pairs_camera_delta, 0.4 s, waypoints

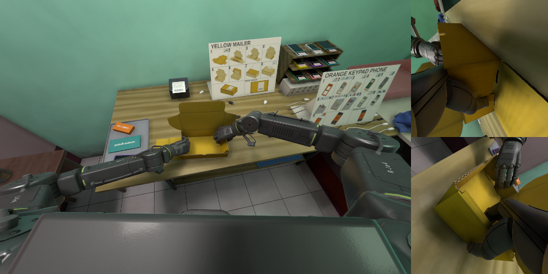R 87 20 680, 1 34 94, -100 9 -2, 27, tips 12 20 104, 17 61 106, 3 59 104, -11 55 101, -24 56 92. L -109 33 671, -9 -34 94, -100 2 -8, 0, tips 12 -32 104, 18 -42 105, 4 -42 105, -11 -40 102, -23 -40 91. Base. Head 1 57. Camera 608, 0 -54 -84

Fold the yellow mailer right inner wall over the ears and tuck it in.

R: position x=+0 y=+8 z=+2 rotation rx=-8.1 ry=-0.7 rz=+0.5 thumb thumb_x=+0 thumb_y=+0 thumb_z=+0 index index_x=+0 index_y=-1 index_z=-1 middle middle_x=+0 middle_y=+0 middle_z=+0 ring ring_x=+0 ring_y=+0 ring_z=+0 little little_x=+0 little_y=-1 little_z=+0 | L: position x=+0 y=+1 z=+1 rotation rx=+0.0 ry=+0.0 rz=+0.1 thumb thumb_x=+0 thumb_y=-27 thumb_z=-13 index index_x=-3 index_y=+23 index_z=-13 middle middle_x=+0 middle_y=+3 middle_z=-2 ring ring_x=+1 ring_y=+4 ring_z=-2 little little_x=+0 little_y=+0 little_z=+0 | base forward=+0 left=+0 turn_left=+0.0 | head pan=-0.1 tilt=+0.0
